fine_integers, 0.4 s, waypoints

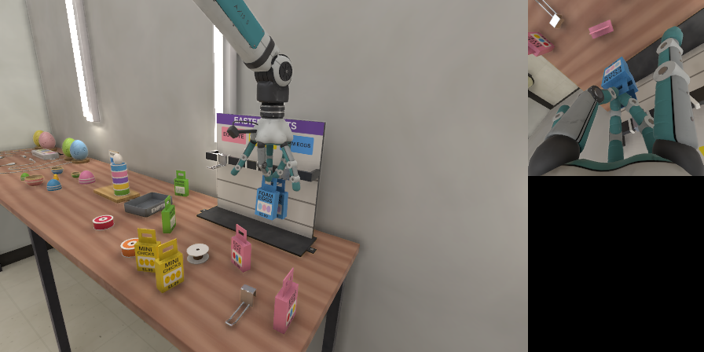R 673 -59 231, 3 0 -100, 99 13 3, 0, tips 0 -6 146, 95 -31 143, 6 6 147, -6 7 147, -89 -29 145. Base. Camera 176 -453 422, 73 61 -29, 65 -76 4
67323,-5892,23115,20580,23441,405,0,0,-629,14607,9462,-3084,14338,598,648,14695,-585,668,14716,-8893,-2858,14493,0,0,0

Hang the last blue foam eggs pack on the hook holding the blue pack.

68258,-5977,22811,21083,23648,-669,0,0,466,13958,9925,-3242,13981,-270,-330,13882,300,-461,13893,-8863,-2847,14506,-29,-23,0
